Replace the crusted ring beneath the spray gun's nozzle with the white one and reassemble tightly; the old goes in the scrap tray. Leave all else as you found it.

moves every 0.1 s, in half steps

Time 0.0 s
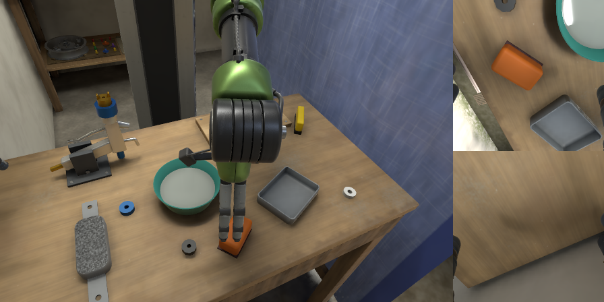C544 R398609328500600500504500400126t500425646i512574647m488574647e396522392 L509609332500600500496500600126t500575645i512426647m488426647e506523396

R500498504 L500498504t500499500i500501500m500501500
R500498498490500499500 L500502502492502499500t500491500i500509500m500509500
R501500490476500499500 L498506500478504500500t500488500i500512500m500512500
R501494494464500498500 L495504506466506498500t500489500i500511500m500511500
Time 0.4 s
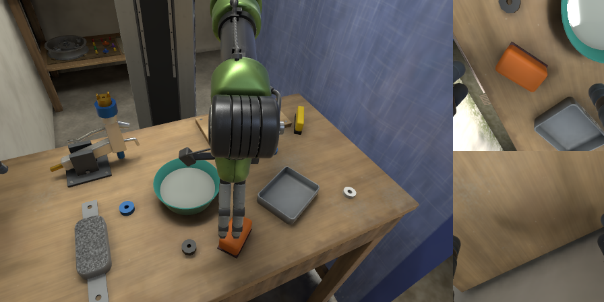C544 R398609326500600492504492400126t500425646i512574647m488574647e396526395 L508610331500600493498507600112t500565646i512436647m488436647e506526399

R499484506458500499500 L494492515460510500500t500489500i500511500m500511500
R499470530456500499500 L489482525464518498500t500489500i500511500m500511500
R498462556456500499500 L481480528472530497500t500489500i500511500m500511500
R497466584462500498500 L475482527481538494500t500489500i500511500m500511500
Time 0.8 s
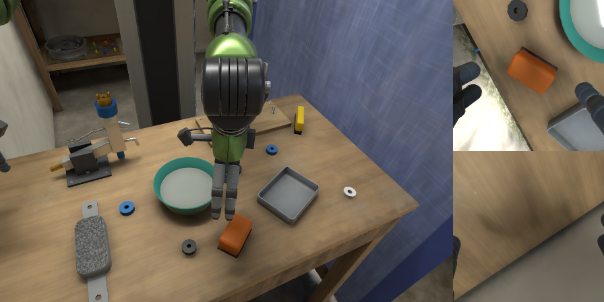C544 R398605330501595470503470405126t500425646i512574647m488574647e395540416 L507608334499597475507525596089t500554646i512448647m488448647e505538417

R496480608472500499500 L473484525489544493500t500489500i500511500m500511500
R496492626482500498500 L471484523493546493500t500489500i500511500m500511500
R495502634488500499500 L471484523495546491500t500499500i500500499m500500499
R495506636 L471484525497546492500t500491499i500507499m500507499
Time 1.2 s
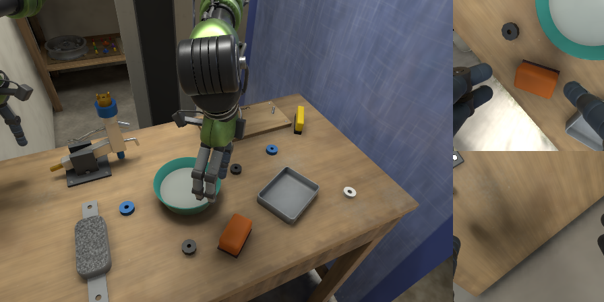C544 R397603349502590457503457410126t500425646i512574647m488574647e394549444 L502605337496595469534530589066t500542646i512459647m488459647e502542425

R495508636 L471482525497546492500t500496500i500504500m500504500
R495510636 L469482527499546490500t500495499i500505500m500505500
R495512636504500500500 L469482525501546490500t500490499i500508500m500508500
R495514634506500501500 L469482527503544490500t500480496i500515498m500515498
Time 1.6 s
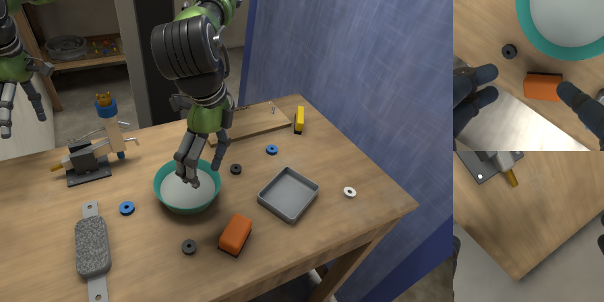C544 R396605376502590457503456410126t500425646i512574647m488574647e393549468 L496602342492595471562527574049t500532645i512466646m488466646e500544431

R495516634510500501500 L469482525505544490500t500502500i500500501m500500501
R496516632512500501500 L467482527505544489500i500495500m500495500
R495516634514500502500 L467482527505546489500t500511502i500493501m500493501
R495516634516500500500 L465480528507546489500
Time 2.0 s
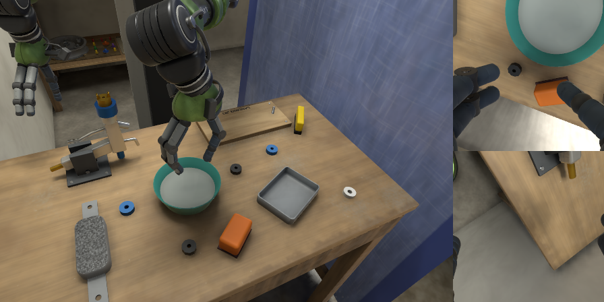C544 R396608399501593463503463407126t500425646i512574647m488574647e392545487 L490599347491597476581521555054t500536645i512465647m488465647e498545434

R495518634516500500500 L465480528507546489500
R496518632518500500500 L463480530509544489500
R496518632520500500500 L463480530509544489500
R496518632520500500500 L463478530509544489500
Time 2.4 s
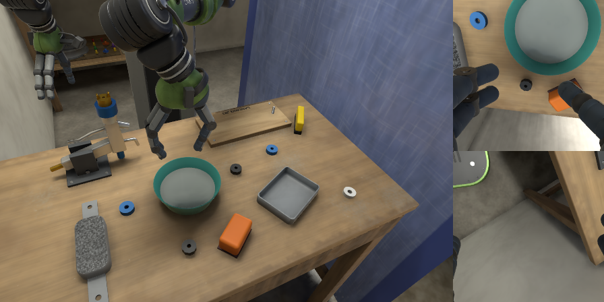C544 R395611420501596472503472404126t500425646i512574647m488574647e392538504 L484596351492598483593513535055t500537646i512465647m488465647e497546437

R496518632522500502500 L461478530509544491500
R496514606518500502500 L460478532511544491500
R499508562 L458478534511544489500
L458476534511544489500
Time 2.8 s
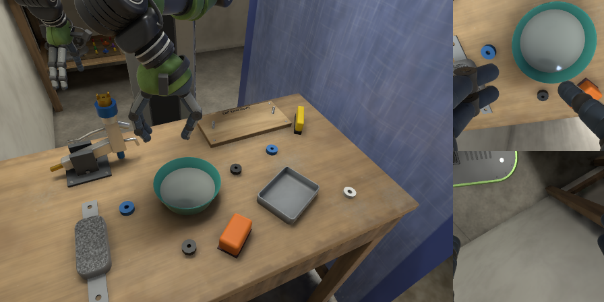C544 R394613439500598482503482402126t500425646i512574647m488574647e391531514 L476591357496600492600505506055t500537646i512465647m488465647e495546439

L456476533511544491500
L456478533511544491500
L458478534511546493500
L460478534509546495500
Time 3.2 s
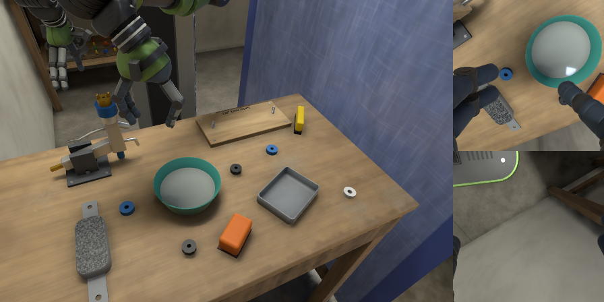C544 R394613439500598482503482402126t500425646i512574647m488574647e391531514 L469588363500600499598500479055t500537646i512465647m488465647e493547442

L462478532504546498500
L465478530502546500500
L465480530500546500500
L465480530500546500500
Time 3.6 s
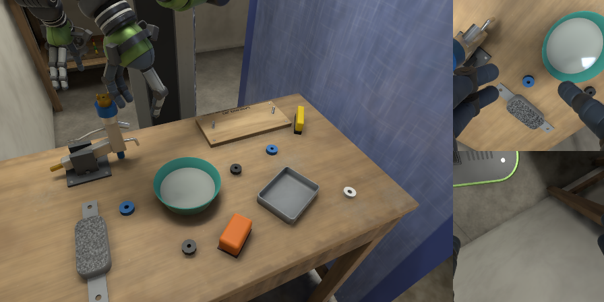C544 R394613439500598482503482402126t500425646i512574647m488574647e391531514 L462584368500600500588500452055t500537646i512465647m488465647e493548446

L465480528500546500500
L467480529500548502500
L467480529500548502500
L466480531500548502500
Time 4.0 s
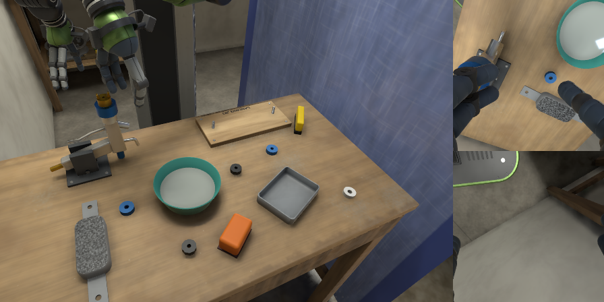C544 R394613439500598482503482402126t500425646i512574647m488574647e391531514 L456580373500600500571500429055t500537646i512465647m488465647e495548450

L465482530500546500500
L465480530500546500500
L465482528500546500500
L467480529500546502500
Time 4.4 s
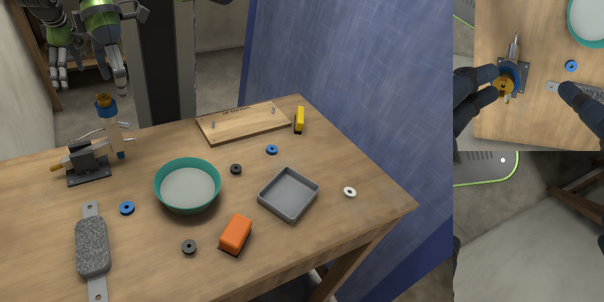C544 R394613439500598482503482402126t500425646i512574647m488574647e391531514 L450578378500600500551500414055t500537646i512465647m488465647e496549453

L467482527500544502500
L476486521500534500500
L487492513500520500500
hold
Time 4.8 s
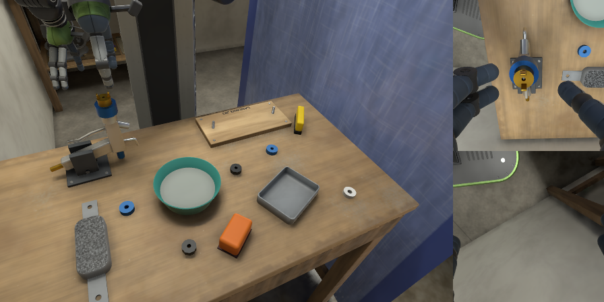C544 R394613439500598482503482402126t500425646i512574647m488574647e391531514 L446575381500600500531500405055t500537646i512465647m488465647e497549455

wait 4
L502498502
hold
hold
L502502502500502500500
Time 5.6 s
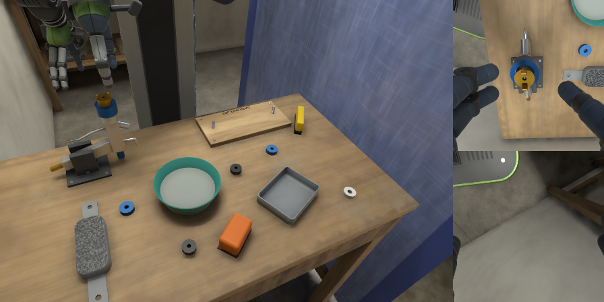C544 R394613439500598482503482402126t500425646i512574647m488574647e391531514 L446575382500600500531500405055t500537646i512465647m488465647e497549455

L498512502500514500500
L492524499500528500500
L488530499500540500500
L486534498500544500500
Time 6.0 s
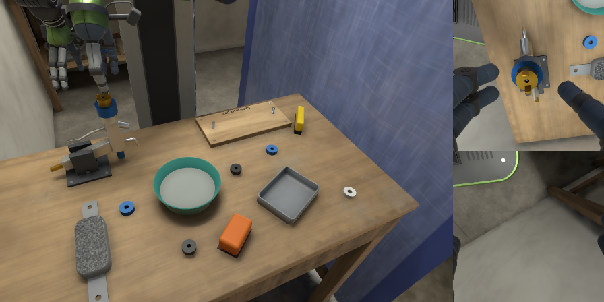C544 R394613439500598482503482402126t500425646i512574647m488574647e391531514 L444579381500600500514500401055t500537646i512465647m488465647e499549457

L486534498500544502500
L488536499500544502500
L488536499500544502500
L490536501500544500500
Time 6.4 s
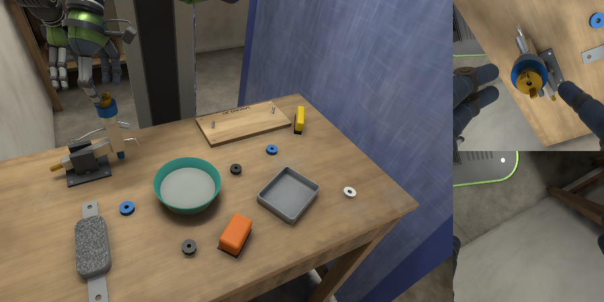C544 R394613439500598482503482402126t500425646i512574647m488574647e391531514 L442585381500600501491501400055t500537646i512465647m488465647e501549459

L492536501498542500500
L494536499500542502500
L496536500500542502500
L498534500500540502500
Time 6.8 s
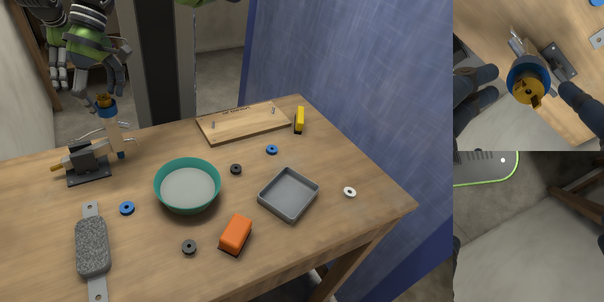C544 R394613439500598482503482402126t500425646i512574647m488574647e391531514 L440592381500600500462501407055t500537646i512465647m488465647e503550461

L500530502500530500500
L500524502500518500500
hold
hold
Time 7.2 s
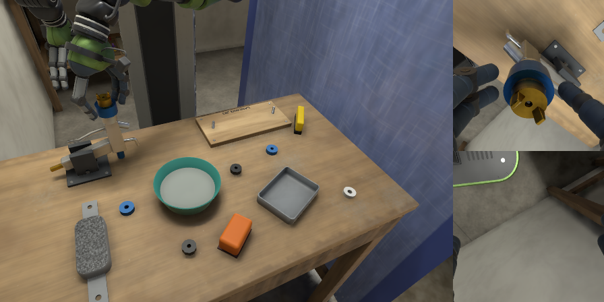C544 R394613439500598482503482402126t500425646i512574647m488574647e391531514 L440596381500600500453501412055t500537646i512465647m488465647e504550462

hold
L502500500t500496500i500504500m500504500
Lt500495500i500505500m500505500
Lt500495500i500505500m500505500
Lt500495500i500505500m500505500
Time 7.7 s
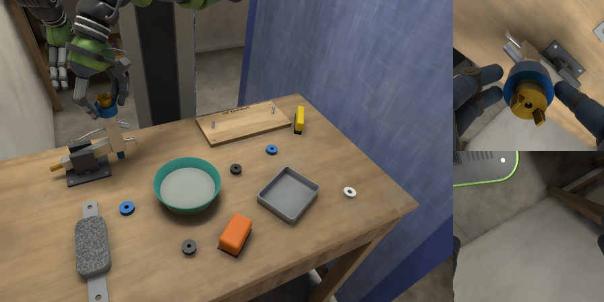C544 R394613439500598482503482402126t500425646i512574647m488574647e391531514 L440596381500600500452501412046t500532646i512469647m488469647e504550462

Lt500495500i500505500m500505500
Lt500495500i500506500m500506500
Lt500499500i500506500m500506500
Li500506500m500506500
Lt500492498i500505499m500505499
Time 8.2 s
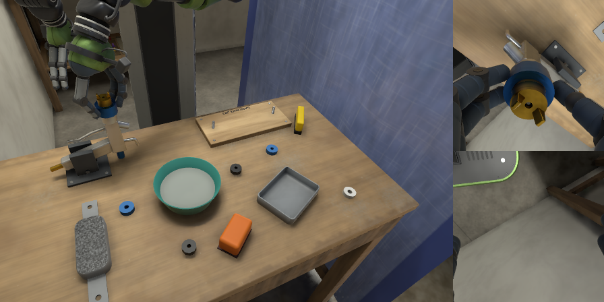C544 R394613439500598482503482402126t500425646i512574647m488574647e391531514 L441596381500600500453501412037t500530646i512475647m488475647e504550462

Lt500479493i500513495m500514495
Lt500468486i500522491m500522491
Lt500466484i500524490m500524490
Lt500467486m500525491
Lt500468486i500525491
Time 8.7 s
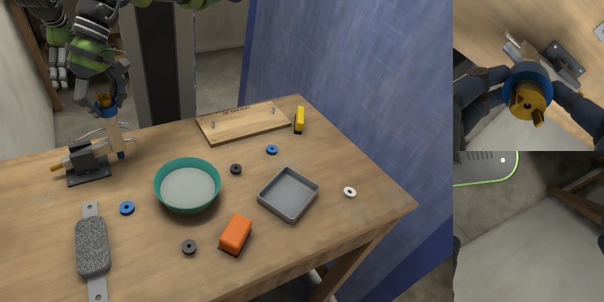C544 R394613439500598482503482402126t500425646i512574647m488574647e391531514 L440596381500600501452501412034t500527644i512476646m488475646e504550462

Lm500525490
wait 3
L502498502500456500500
L502498502500412500500
L502498502498380500500
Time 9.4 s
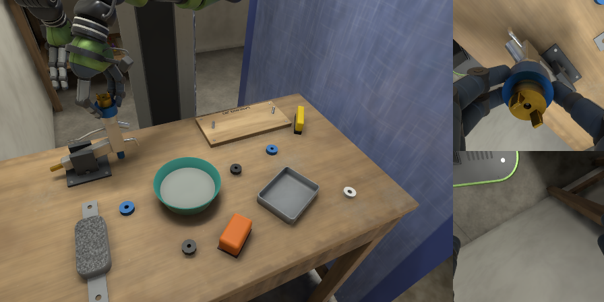C544 R394613439500598482503482402126t500425646i512574647m488574647e391531514 L440596381500600502471502404034t500527644i512476646m488475646e503550460

L502498502498370500500
L500498502496366500500
L500498502498366500500
L500498502498366498500
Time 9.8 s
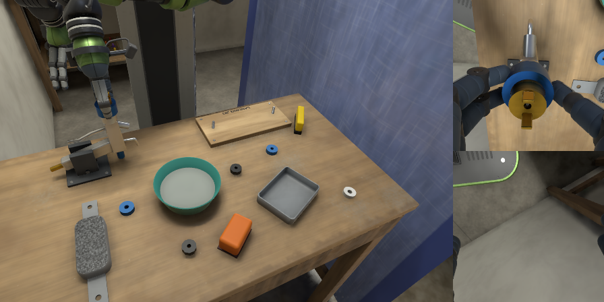C544 R394613439500598482503482402126t500425646i512574647m488574647e391531514 L441596381499600501547501412034t500527644i512476646m488475646e496549454

L500498502500374498500
L500498502500412498500
L500498502500454498500
hold
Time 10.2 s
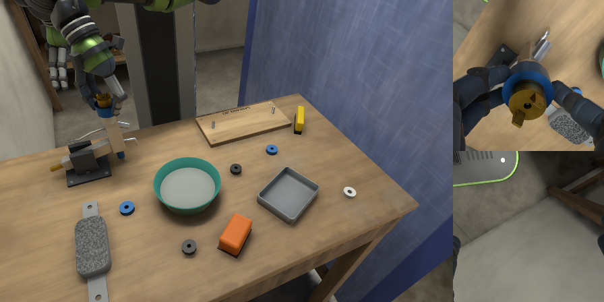C544 R394613439500598482503482402126t500425646i512574647m488574647e391531514 L441596381499600500588501452034t500527644i512476646m488475646e489547448

hold
hold
Lt500476491i500519494m500519494
Lt500491498i500507499m500507499
Lt500501500i500499500m500499500
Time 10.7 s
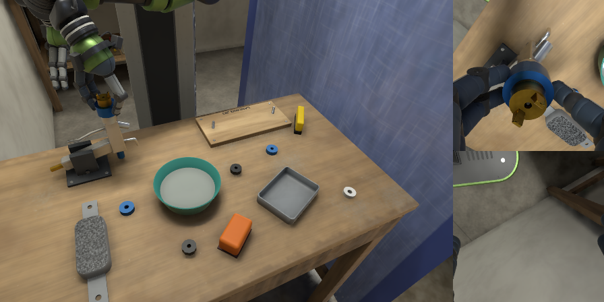C544 R394613439500598482503482402126t500425646i512574647m488574647e391531514 L440596381500600501588501453036t500528645i512475647m488475647e488547447

L500498500498506500500t500502500i500498500m500498500
L500498500498542500500t500502500i500497500m500497500
L502500500500584500500t500503500i500496500m500496500
L502500502500616500500t500505500i500493500m500494500
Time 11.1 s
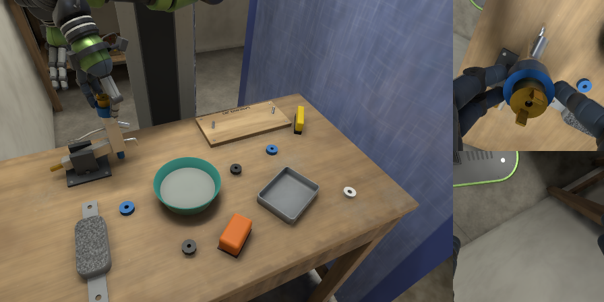C544 R394613439501598482503482402126t500425646i512574647m488574647e391531514 L440596381500600501570501429043t500532645i512471647m488471647e491548450

L504500502500628500500t500505500i500495500
L504498502498630500500t500502501
L504498502498630502500t500496501i500505500m500505500
L502498500498632502500m500505500
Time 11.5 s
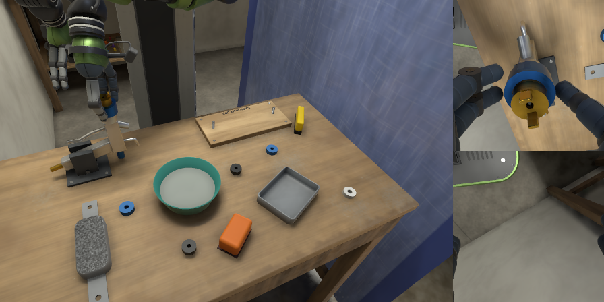C544 R394613439500598482503482402126t500425646i512574647m488574647e391531514 L440596381501600501509501400048t500534646i512468647m488469647e500549458

L500498500498624502500t500495500i500505500m500505500
L500498498498588502500t500499500i500505500m500505500
L500498498498546502500i500505500m500505500
Li500505500m500505500
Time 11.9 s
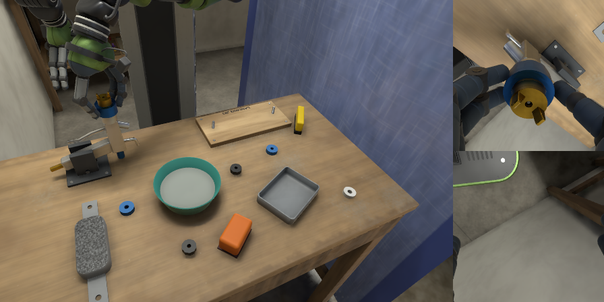C544 R394613439500598482503482402126t500425646i512574647m488574647e391531514 L440596381500600500453500412039t500531646i512474647m488475647e504550462

L502500500500496500500t500493498i500505499m500505499
L502500500500456500500t500480493i500514495m500514495
L502500500500412500500t500469487i500523491m500522491
L500500500500382500500t500468486i500525490m500524490
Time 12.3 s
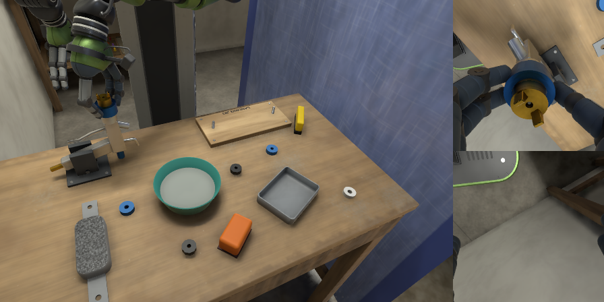C544 R394613439500598482503482402126t500425646i512574647m488574647e391531514 L440596381500600501481501402034t500528644i512476646m488477646e503550461

L502498500498372500500i500524491m500524491
L502498500498368498500
L502498500498368498500
L502498500498368498500
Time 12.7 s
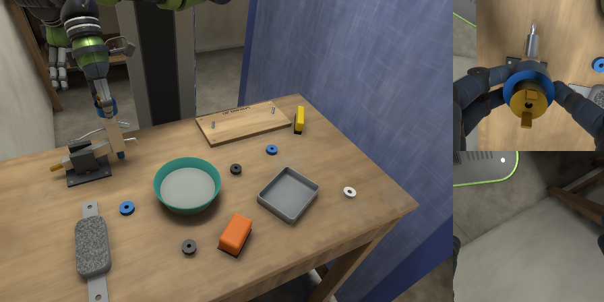C544 R394613439500598482503482402126t500425646i512574647m488574647e391531514 L440596381499600501556501417034t500527644i512476646m488476646e495549454

L502498500498376500500t500477492i500519494m500519494
L502498500500412498500t500492498i500507498m500507498
L502498500500460498500t500501500i500499500m500499500
L502498502500528498500t500502500i500498500m500498500
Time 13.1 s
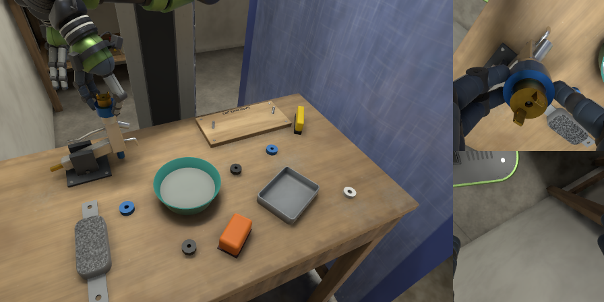C544 R394613439501598482503482402126t500425646i512574647m488574647e391531514 L440596381500600500588500452037t500529644i512475646m488475646e488547447

L502498502500582500500t500503500i500497500m500497500
L502500502500616500500t500504500i500497500m500497500
L502498502500628502500t500505500i500494500m500493500
L502498502498632502500t500504501
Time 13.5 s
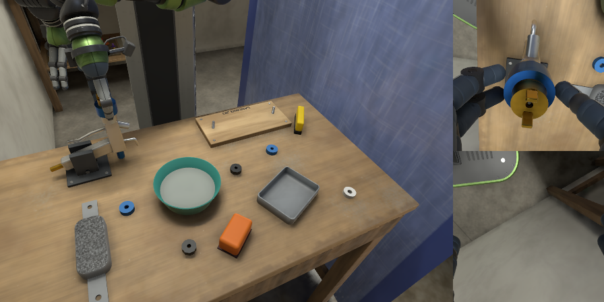C544 R394613439501598482503482402126t500425646i512574647m488574647e391531514 L440596381500600501538501408047t500534645i512470647m488470646e495549454

L502498500498632502500t500497501i500505500m500505500
L502500500498632502500i500505500m500505500
L502498498498622502500i500505500
L502498498496586502500t500495500i500505500m500505500
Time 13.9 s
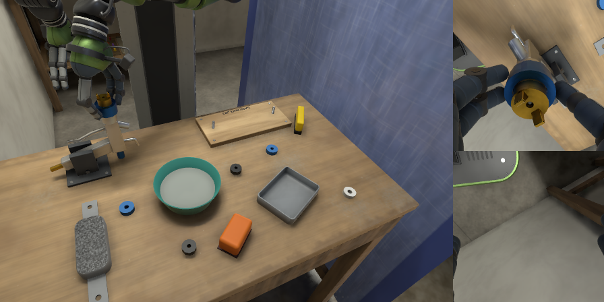C544 R394613439500598482503482402126t500425646i512574647m488574647e391531514 L440596381500600501464501407041t500531646i512474647m488473646e503550461

Lt500499500i500505500
Li500501500m500501500
L500498500500504500500t500488496i500509497m500509497
Lt500475491i500518494m500518494
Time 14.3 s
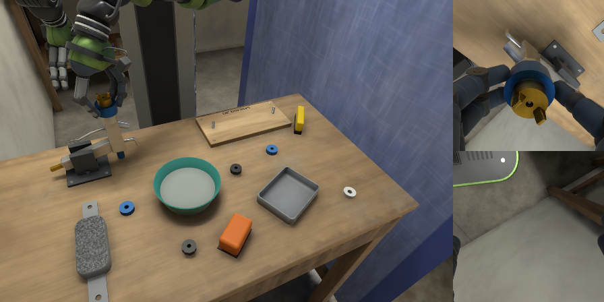C544 R394613439500598482503482402126t500425646i512574647m488574647e391531514 L440596381500600500453500412036t500529645i512475646m488475646e504550462

Lt500467486i500525490m500524491
L502498500500492500500t500469487m500524491
L502498502500456500500i500526490m500525490
L502498502500414500500
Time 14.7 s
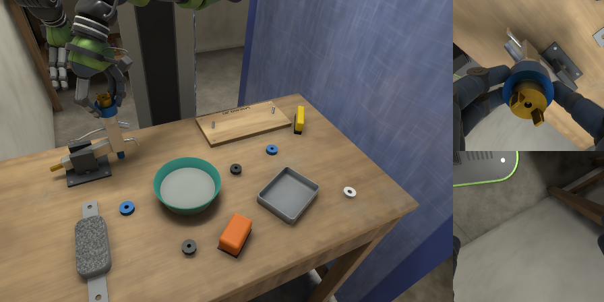C544 R394613439500598482503482402126t500425646i512574647m488574647e391531514 L440596381500600501465501406034t500527644i512476646m488476646e504550461

L502498502500384500500m500525491
L502498502498372500500
L502498502498368500500
L502498502498368498500
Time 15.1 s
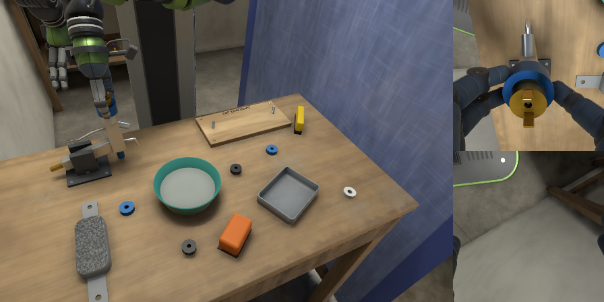C544 R394613439500598482503482402126t500425646i512574647m488574647e391531514 L440596381499600500539501408034t500527644i512476646m488476646e498549456

L502498502500368498500
L502498502500376498500t500477492i500519494m500519494
L502498502500412498500t500492498i500507498m500507498
L502498502500460498500t500501500i500499500m500499500
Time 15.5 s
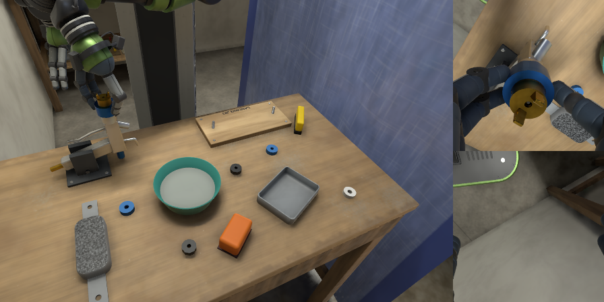C544 R394613439501598482503482402126t500425646i512574647m488574647e391531514 L440596381500600500587500451036t500528644i512475646m488475646e489547448

L502498502500528500500t500502500i500498500m500498500
L502498502500582500500t500503500i500497500m500497500
L502500502500616500500t500503500i500496500m500496500
L502500502500628500500t500505500i500494500m500494500
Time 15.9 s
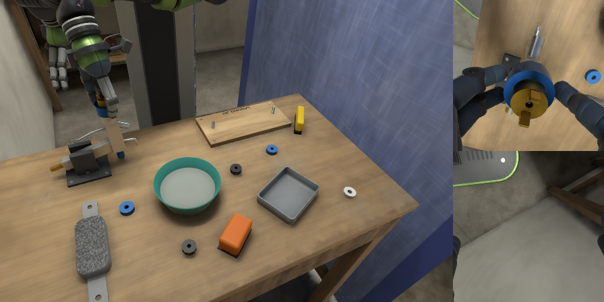C544 R394613439501598482503482402126t500425646i512574647m488574647e391531514 L440596381500600501555501417044t500532644i512471646m488471646e493548452

L502498500498630502500t500504501
L502498500498632502500t500497501i500505500m500504500
L502498500498632502500t500496501i500505500m500504500
L502498500498624502500t500495500i500505500m500504500
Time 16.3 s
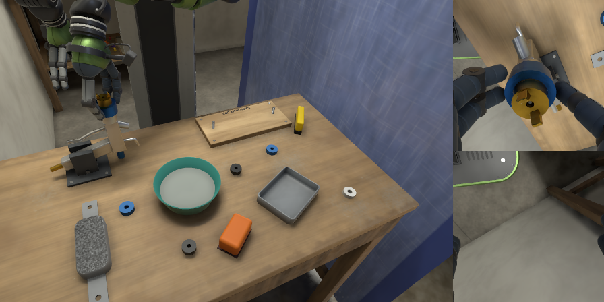C544 R394613439500598482503482402126t500425646i512574647m488574647e391531514 L440596381501600501479502402042t500531646i512473646m488472646e502549459

L502498498498586502500t500501500i500505500m500504500
L500498498498546502500t500501500m500504500
Li500499500m500504500
L500500500500496500500t500493499i500504499
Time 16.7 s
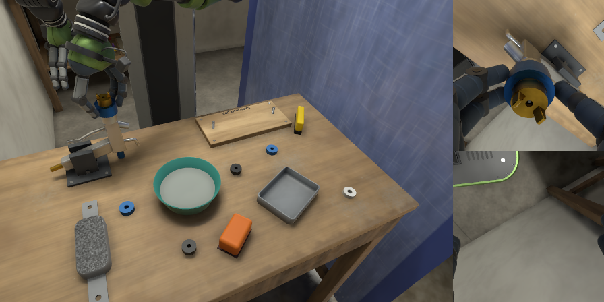C544 R394613439500598482503482402126t500425646i512574647m488574647e391531514 L440595381500600500452500412041t500532646i512474647m488475647e504550462

L502500500500456500500t500481495i500514496m500513497
L502500500500412500500t500470488i500523492m500521492
L500500500500384500500t500469487i500525491m500524491
L500500500498372500500t500468486i500526490m500525490
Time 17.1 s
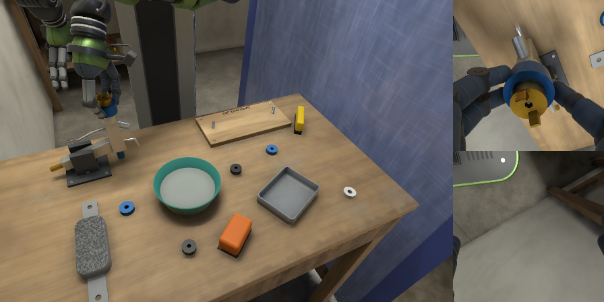C544 R394613439500598482503482402126t500425646i512574647m488574647e391531514 L440596381500600501491501400034t500528644i512476646m488476646e502550459

L502498500498368498500t500469487
L502498500498368498500
L502498500498368498500
L502498500498376498500t500476492i500520494m500519494
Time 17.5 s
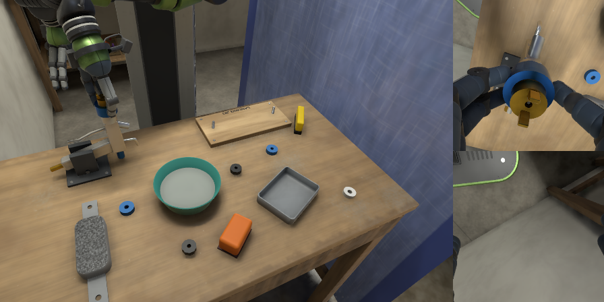C544 R394613439500598482503482402126t500425646i512574647m488574647e391531514 L440596381499600500571501430034t500528644i512476646m488476646e493548452

L502498500498412498500t500492498i500507499m500507499
L502498500500460500500t500501500i500499500m500499500
L502498502500528500500t500502500i500498500m500498500
L502500502500582500500t500503500i500497500m500497500
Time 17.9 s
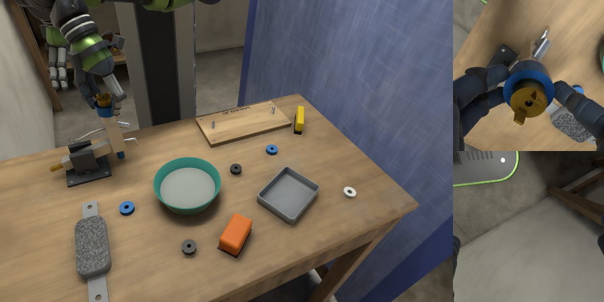C544 R394613439501598482503482402126t500425646i512574647m488574647e391531514 L440595381500600500582500442039t500530645i512473647m488474647e489547448

L502500502500616500500t500503500i500497500m500496500
L502500502500628500500t500505500i500494500m500494500
L502498500498630500500
L502498500498632502500t500496501i500505500m500505500
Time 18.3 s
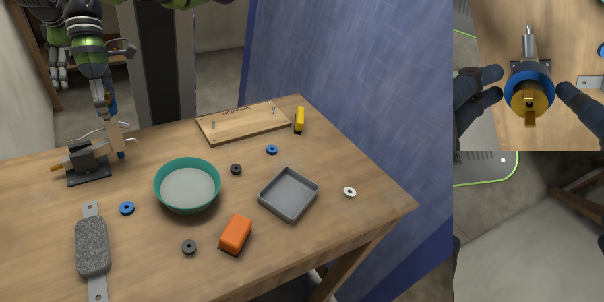C544 R394613439500598482503482402126t500425646i512574647m488574647e391531514 L440596381501600501519501402049t500535645i512468647m488468647e498549456

L502498500498632502500t500496501i500505500m500505500
L502498500498624502500t500496501i500505500m500505500
L502498498498586502500t500501500i500505500m500505500
L500498498498544502500i500505500m500505500
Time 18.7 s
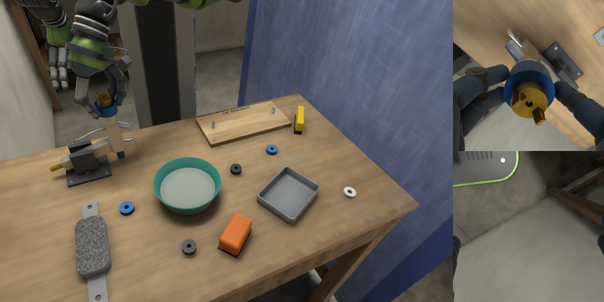C544 R394613439500598482503482402126t500425646i512574647m488574647e391531514 L440595381500600501456501410040t500532646i512474647m488474647e504550461

Lt500498500i500501500m500501500
Lt500485496i500510497m500509497
Lt500473491i500519493m500518494
L502500498500492500500t500468486i500526490m500525490
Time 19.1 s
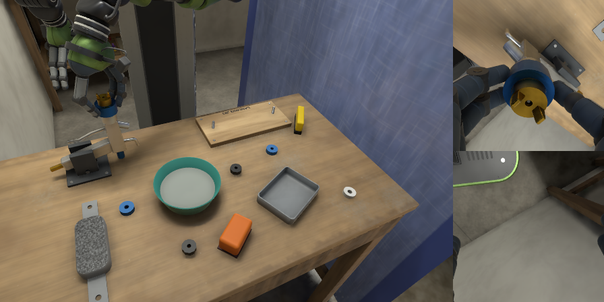C544 R394613439500598482503482402126t500425646i512574647m488574647e391531514 L440596381500600500453500412035t500527645i512475647m488476646e504550462

L502500500500456500500
L502498502500414500500i500527490m500526490
L502498502500384500500t500470487
L502498500498372500500
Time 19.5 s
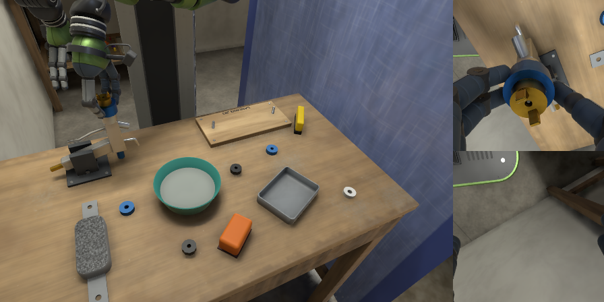C544 R394613439500598482503482402126t500425646i512574647m488574647e391531514 L440596381499600501500501400034t500527644i512476646m488476646e502550459

L502498500498368498500
L502498500498368498500
L502498502500368498500
L502498502500376498500t500476491i500520493m500520493
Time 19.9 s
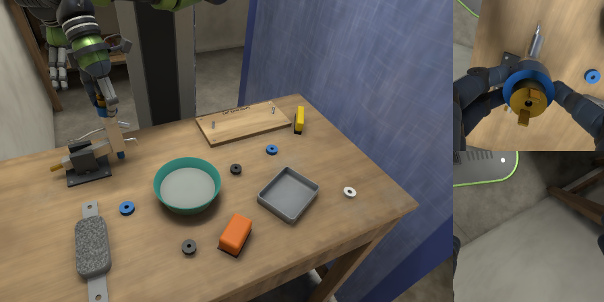C544 R394613439500598482503482402126t500425646i512574647m488574647e391531514 L440596381499600501564501424034t500527644i512476646m488476646e493548452

L502498502500412498500t500492498i500507498m500507498
L502498502498460498500t500501500i500499500m500499500
L502498502500528500500t500502500i500498500m500498500
L502498502500582500500t500503500i500497500m500497500
